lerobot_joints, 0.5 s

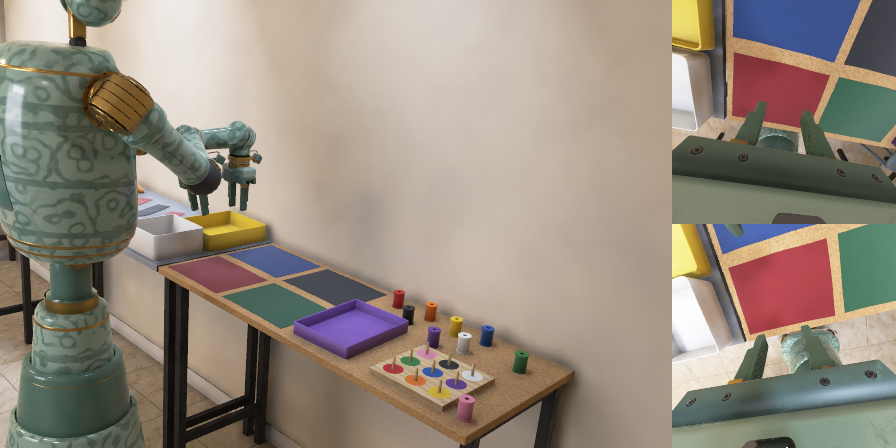R joints 52 -12 -70 75 72 -119 107, 412 122 198, 21 3 -98, 9 -100 -1, 45. L joints 55 10 -46 64 84 -123 -97, 542 127 197, 0 -1 -100, 10 -100 1, 46. Torso joints 468. Base. Camera -526 -1636 754, 61 74 -28, 78 -62 8
{"right_j1.pos": 51.9, "right_j2.pos": -11.5, "right_j3.pos": -70.1, "right_j4.pos": 74.6, "right_j5.pos": 72.4, "right_j6.pos": -119.0, "right_j7.pos": 107.3, "right_grip.pos": 41, "left_j1.pos": 54.7, "left_j2.pos": 10.0, "left_j3.pos": -45.8, "left_j4.pos": 64.2, "left_j5.pos": 83.6, "left_j6.pos": -123.2, "left_j7.pos": -97.0, "left_grip.pos": 42, "t1.pos": 468.3, "forward.pos": 0.0, "left.pos": 0.0, "turn_left.pos": 0.0}

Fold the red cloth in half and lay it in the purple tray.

{"right_j1.pos": 51.8, "right_j2.pos": -11.5, "right_j3.pos": -69.1, "right_j4.pos": 77.0, "right_j5.pos": 72.6, "right_j6.pos": -122.2, "right_j7.pos": 109.3, "right_grip.pos": 41, "left_j1.pos": 55.5, "left_j2.pos": 11.6, "left_j3.pos": -46.9, "left_j4.pos": 67.7, "left_j5.pos": 86.0, "left_j6.pos": -124.8, "left_j7.pos": -94.1, "left_grip.pos": 42, "t1.pos": 418.4, "forward.pos": -0.2, "left.pos": -0.2, "turn_left.pos": 0.0}
